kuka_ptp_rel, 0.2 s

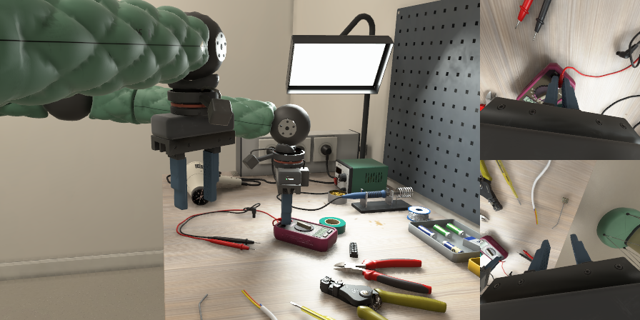R joints 95 29 -92 89 94 -91 120, 852 -54 195, 0 0 -100, -86 -51 0, 41. L joints 85 18 -91 42 89 -84 -169, 1072 203 43, 0 0 -100, 22 97 0, 9. Torso joints 610. Camera 810 -615 391, 18 95 -25, 98 -19 0

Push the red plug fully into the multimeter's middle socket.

R: PTP_REL {A1 0.02, A2 0.03, A3 0.01, A4 0.05, A5 0.00, A6 0.00, A7 0.03}
L: PTP_REL {A1 0.31, A2 0.30, A3 0.06, A4 0.72, A5 -0.15, A6 -0.37, A7 0.42}
L: GRIP(0.0)
